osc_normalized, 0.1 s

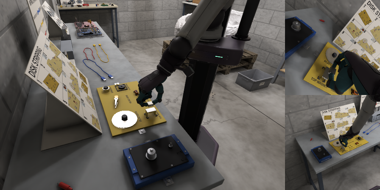R 499 -86 53, 0 0 -100, 77 -64 0, 9, tips 18 30 107, 18 62 108, 6 45 63, -10 43 56, -22 42 51. Base. Camera 966 131 451, -73 -39 -56, -48 88 2

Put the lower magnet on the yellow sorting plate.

[-0.066, -0.074, -0.031, 0.000, 0.000, 0.000, 1.00, 0.000, 0.000, 0.000, 0.000, 0.000, 0.000, 0.000, 0.000, 0.000, 0.000, 0.000, 0.000, 0.000, 0.000, 0.000, 0.000, 0.000, 0.000]
